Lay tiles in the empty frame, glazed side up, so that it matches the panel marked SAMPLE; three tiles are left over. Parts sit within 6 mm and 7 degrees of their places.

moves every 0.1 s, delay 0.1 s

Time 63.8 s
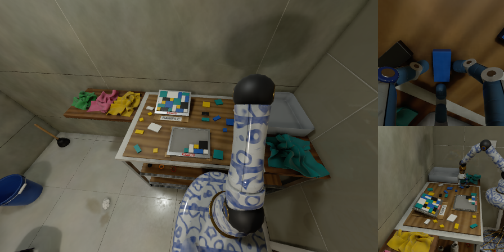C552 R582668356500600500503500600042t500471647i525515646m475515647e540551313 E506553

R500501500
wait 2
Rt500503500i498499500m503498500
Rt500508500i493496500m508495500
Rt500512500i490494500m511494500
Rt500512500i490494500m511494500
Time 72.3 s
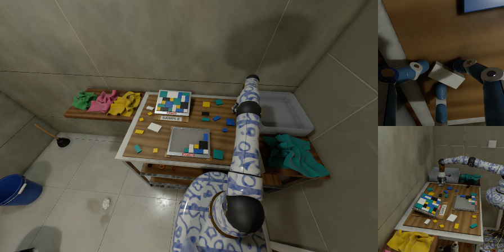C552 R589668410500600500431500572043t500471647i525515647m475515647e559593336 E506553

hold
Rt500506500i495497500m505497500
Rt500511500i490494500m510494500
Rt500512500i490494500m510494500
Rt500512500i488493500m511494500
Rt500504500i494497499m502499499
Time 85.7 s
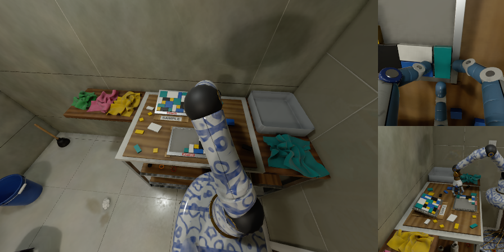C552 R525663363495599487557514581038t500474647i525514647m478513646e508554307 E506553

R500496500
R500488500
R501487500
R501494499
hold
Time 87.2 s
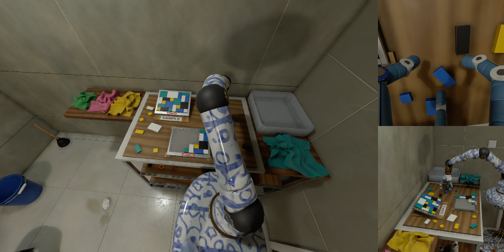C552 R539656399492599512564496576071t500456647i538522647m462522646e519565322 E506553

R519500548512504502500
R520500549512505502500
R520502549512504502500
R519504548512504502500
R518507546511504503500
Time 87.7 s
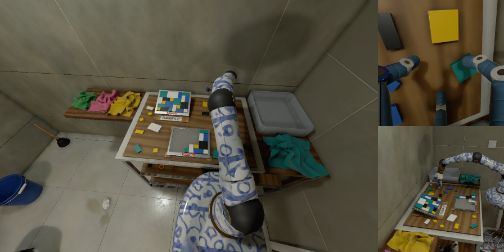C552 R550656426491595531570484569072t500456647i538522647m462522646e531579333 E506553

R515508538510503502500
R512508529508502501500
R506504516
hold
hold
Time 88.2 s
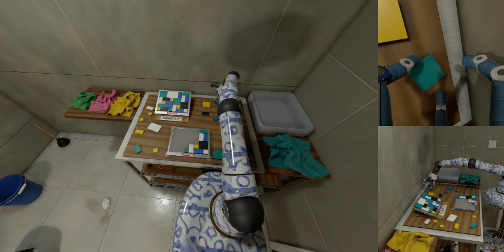C552 R556660441490590542574478564072t500456647i538522647m462522646e540591337 E506553

hold
hold
hold
R500499501
hold
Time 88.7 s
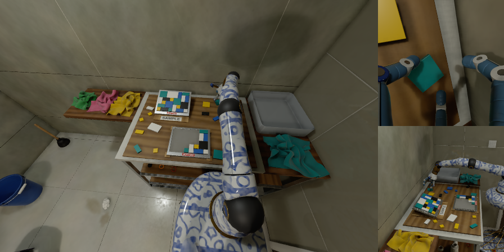C552 R556660442490590543574478564072t500456647i538522647m462522646e540591337 E506553

hold
hold
R500504499
R500509499
R500512499
R500512499
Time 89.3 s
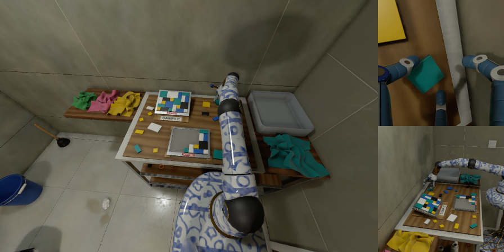C552 R556662442490590543574478564072t500456647i538522647m462522646e540592338 E506553

R500510499
R500507499
R500504500
R500502500
R500502500t500499500
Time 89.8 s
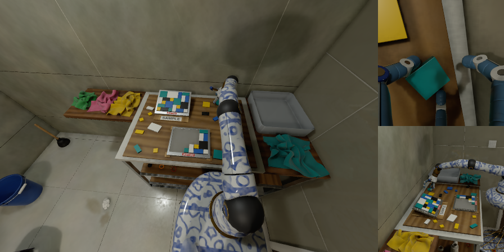C552 R556666441490590543574478564071t500457647i538522647m462522646e540593338 E506553

R500502500500500500500
Rt500503500i497498500m502498500
Rt500508500i493496500m507496500
Rt500512500i489494500m510494500
Rt500512500i489494500m503498500
Rt500501499i498499499m502498499
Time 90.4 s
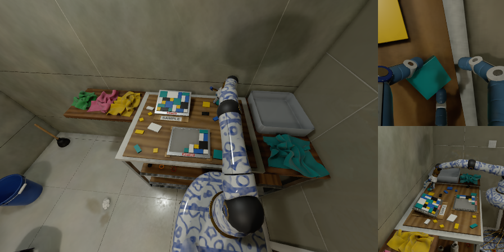C552 R555666441490590542574478564057t500463647i529517647m467521647e540593338 E506553

Rt500503498i498498498m506494498
Ri499499498
Rt500507499i495497499m510492498
R500499500m508493498
R500497500
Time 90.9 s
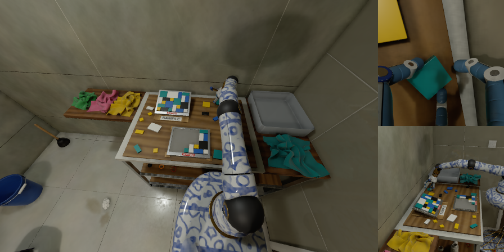C552 R556666441490590542574478564053t500463647i525514645m469521646e540593338 E506553

R500495500m506492498
R500492500
R500490500e497498499
R500488500
R500489500
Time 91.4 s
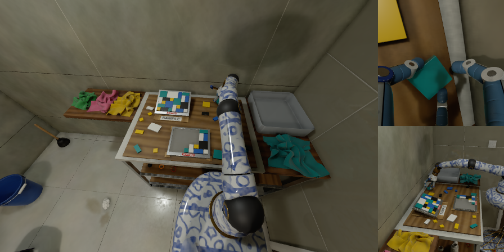C552 R556662441490590543574478564052t500463647i523513645m469521646e539592338 E506553

R500493500m506491498
hold
hold
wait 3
R500500499m505490498
hold
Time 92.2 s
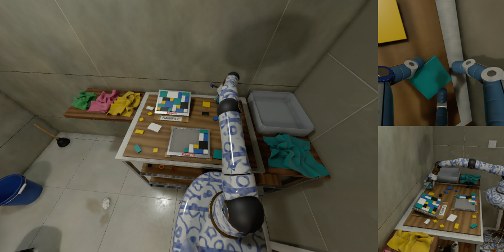C552 R556660441490590543574478564052t500463647i523513645m468520646e539591337 E506553

hold
hold
R493492487498495500500
R485486473496489499500
R479485462495486499500
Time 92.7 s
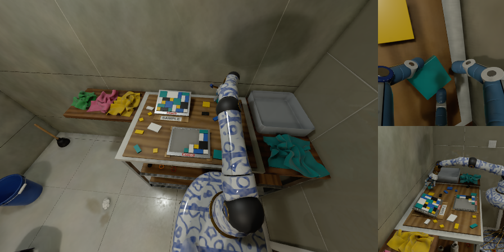C552 R552657435487591540568479570052t500463647i523513645m467520647e536583335 E506553

R476488458494484499500
R475493456494483499500
R474497455494483500500e485470480
R474499455494482501500e488474481
R474500454495482501500e491475481
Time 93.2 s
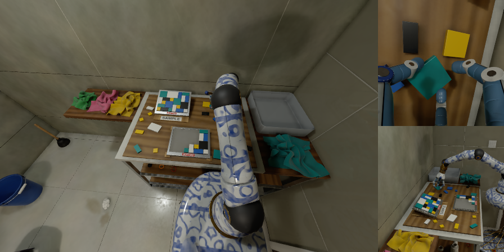C552 R539654411478594527543485589052t500463647i523513645m467520647e528564324 E506553

R475500454495482501500
R474500455495483502500
R474500455495483502500
R474499455496482503500
R475499455497482504500
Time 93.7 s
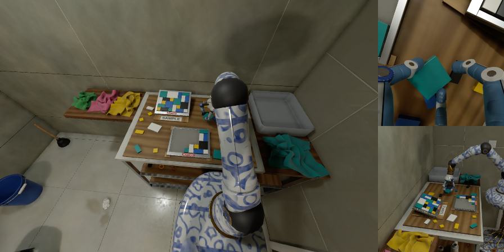C552 R524654386468594512512491599052t500463647i523513645m467520647e526552312 E506553

R475500455497482504500
R474501455497483504500
R473501455497483505500e498489484
R474503455498482506500e498491486
R475505457498483506500
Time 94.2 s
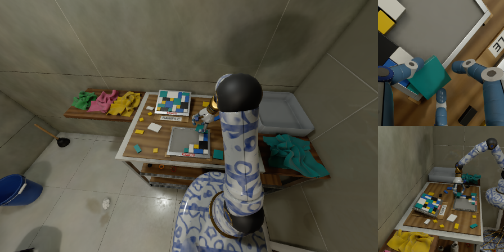C552 R510655361458591498480493598052t500463647i523513645m467520647e526544302 E506553

R479506464498487505500
R485506472499490503500
R492504484499495502500
hold
hold
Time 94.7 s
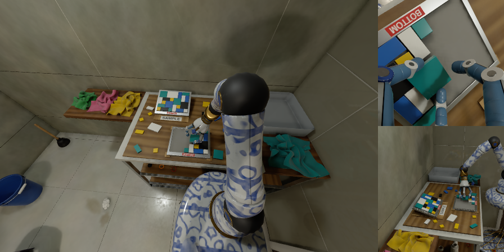C552 R503657348455589490466493594052t500463647i523513645m467520647e526542299 E506553

hold
R499504500500499500500
R498509500501498501500
R499509501
R500507500
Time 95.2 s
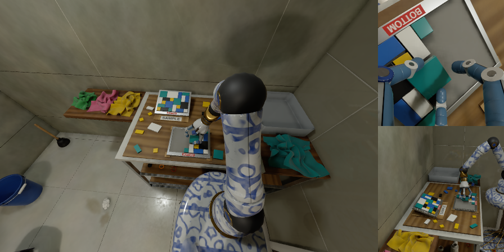C552 R503660348454588490464492593052t500463647i523513645m467520647e526543302 E506553

R501504499
R502501498
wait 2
R500500500
hold
Rt500506499m505493499
Rt500502500m502498500
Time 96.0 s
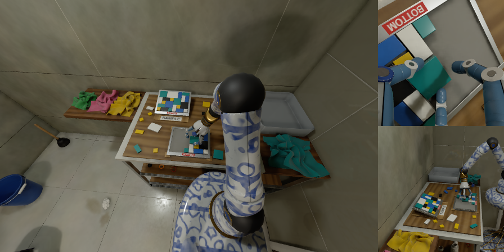C552 R503662348454588490464492593052t500463647i523513645m467520647e526544302 E506553

Rt500499500m499500500
Rt500498500i501501500m499500500
Rt500498500i502501500m498501500
Rt500498500i503502500m498501500
Rt500495500i508504501m495503500
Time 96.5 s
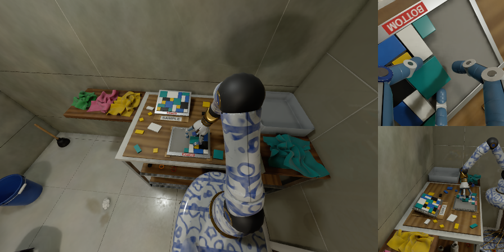C552 R503661348454588490464492593056t500461647i524514645m465521647e526544302 E506553

Rt500494499i511506501m495503499
Ri510506501m494502499
Rt500496500m494502500
R500499500t500497500
R500495500
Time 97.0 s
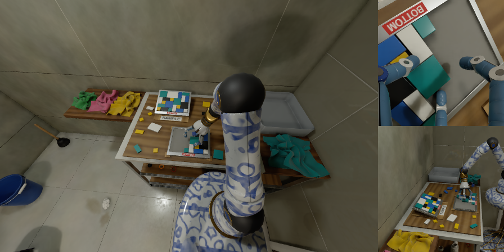C552 R503661348454588490464492593071t500455647i535521646m462523646e526544302 E506553

R500491500t500502500i501501500m496501500
R500488500t500503500m501499500
R500488500t500503500m504498500
R500492500t500502500m505498500
hold
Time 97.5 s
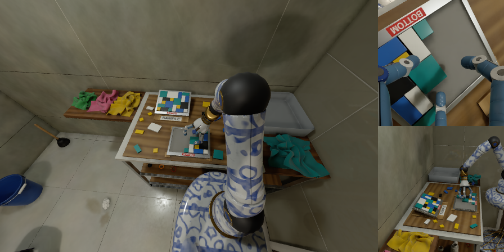C552 R503656348454588490465492593072t500456647i536521646m460523647e527541299 E506553

Rm502499500
hold
R502499499t500503500i498499500m502499500
R515496498500501497500t500508500i493496500m507496500
R530493496500503494500t500512500i490494500m510494500
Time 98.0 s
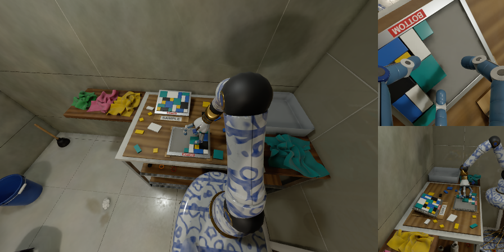C552 R506655347455589490465493593066t500460647i535521646m464521647e528541298 E506553

R541492495500504493500t500511500i490494500m510494500
R547494494500505491500t500503499i497498499m504498499
R550496494499505490500t500506498i492495498m508495497
R552498493499505490500t500502500i498499500m502499500e505497494
R551499493500505490500t500504500i496498500m504497500e504498496
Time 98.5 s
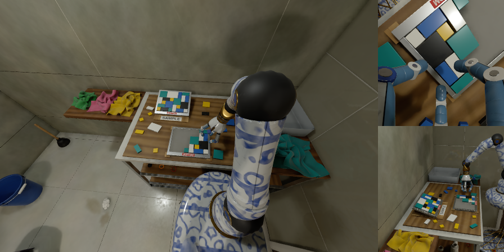C552 R532653344469595494473497596040t500471645i524514645m476514645e533537292 E506553

R550500493500505490500t500506499i493496498m507496498
R552500493500506490500t500501500i500500501m501500500
R552500494500506490500t500498501i503501501m498501501
R551501494501505490500
R551504494501505490500
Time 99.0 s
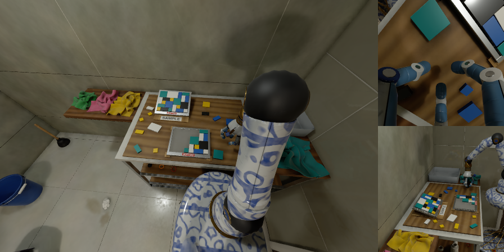C552 R560653341485599498483500598040t500472646i524514646m476514646e537537292 E506553

R549510493501506490500
R545516494501505490500
R536517495501504492500e504509517
R525515497501503495500
R513509498
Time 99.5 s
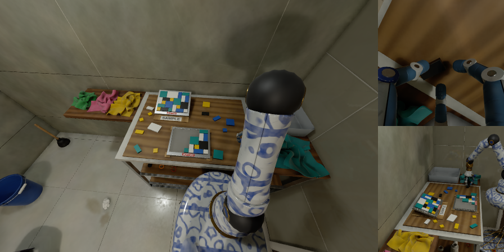C552 R582661339498600500491500600041t500471647i525514646m475514646e541541299 E506553

R505503499500500498500
hold
hold
R500505500500501500500
R500510500
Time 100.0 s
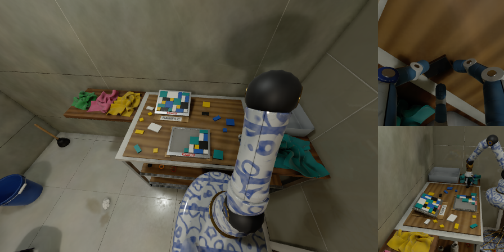C552 R583662338500600500492500600042t500471647i525514646m475514646e541541301 E506553

R500513500
R500513500
R500510500
R500507500
R500504500
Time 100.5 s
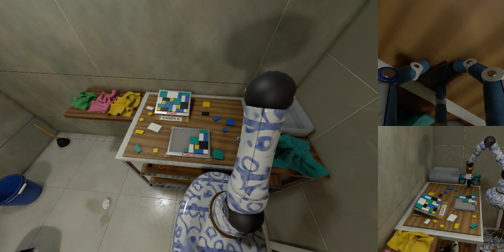C552 R583668338500600500492500600041t500471647i525514646m475514646e543544304 E506553

R500501500
hold
Ri500500501m499501500
Rt500503500i498499501m502499500
Rt500508500i494497500m507496500
Rt500512500i490494500m510494500
Rt500512500i489494500m510494500
Rt500502500i489494500m499500500
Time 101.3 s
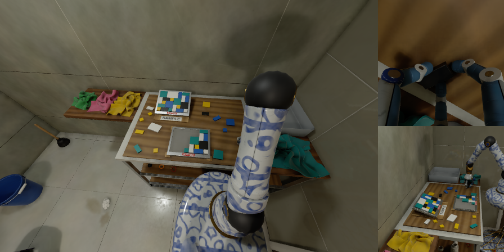C552 R583668339499600500492500600031t500479648i523513648m480512648e543544304 E506553

Rt500498499i487493499m499500499
Rt500506497i494497497m507495497
Rt500510496i491495495m512492495
R502502499
R501493499t500508497m509492496
